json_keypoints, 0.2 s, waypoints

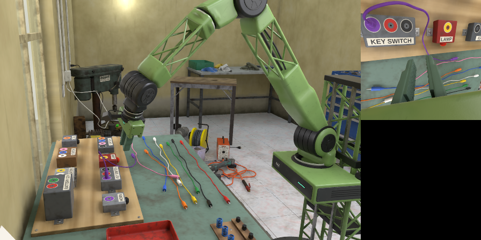R 874 127 969, 20 -33 -92, 32 -87 38, 21. Base. Camera 882 1216 1374, -18 -95 -27, -98 18 2
{"arm": {"points": [850.3, 167.3, 1079.8, 867.4, 145.0, 961.4, 880.6, 109.4, 977.1]}, "base": [0.0, 0.0, 0.000]}

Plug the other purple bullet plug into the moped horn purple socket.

{"arm": {"points": [849.2, 149.0, 1077.5, 858.6, 117.4, 960.3, 876.9, 85.0, 977.7]}, "base": [0.0, 0.1, 0.000]}
